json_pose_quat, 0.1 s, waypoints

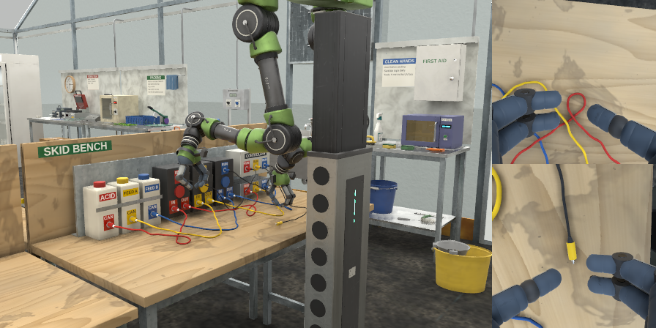R 184 -64 78, -7 1 -100, -99 10 7, 23, tips 0 -20 129, 12 20 131, -12 20 131. L 262 333 203, -26 0 -97, 0 100 0, 24, tips 0 21 130, 12 -20 130, -12 -20 130. Base. Camera -920 1420 546, 65 -74 -16, -75 -66 0
{"right": {"position": [0.184, -0.064, 0.078], "rotation": [0.022, 0.670, -0.742, -0.025], "gripper": 0.023, "thumb": [0.000, -0.020, 0.129], "index": [0.012, 0.020, 0.131], "middle": [-0.012, 0.020, 0.131]}, "left": {"position": [0.262, 0.333, 0.203], "rotation": [0.129, 0.000, -0.992, 0.000], "gripper": 0.024, "thumb": [0.000, 0.021, 0.130], "index": [0.012, -0.020, 0.130], "middle": [-0.012, -0.020, 0.130]}, "base": [0.000, 0.000, 0.000]}

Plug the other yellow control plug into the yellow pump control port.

{"right": {"position": [0.184, -0.064, 0.053], "rotation": [0.022, 0.665, -0.746, -0.027], "gripper": 0.024, "thumb": [0.000, -0.021, 0.129], "index": [0.012, 0.021, 0.131], "middle": [-0.012, 0.021, 0.131]}, "left": {"rotation": [0.122, -0.002, -0.992, -0.002], "thumb": [0.000, 0.021, 0.129], "middle": [-0.012, -0.021, 0.131]}}
